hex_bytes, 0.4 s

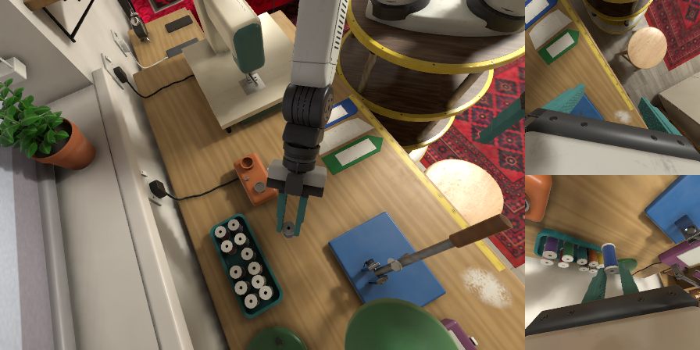R -2 542 111, -17 71 -68, 97 0 -24, 27. L 415 414 221, 0 100 0, 95 0 -32, 110. Camera 686, -10 91 40, 99 11 0

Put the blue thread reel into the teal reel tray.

6474809C8800800800CCA8007FF800800800800000
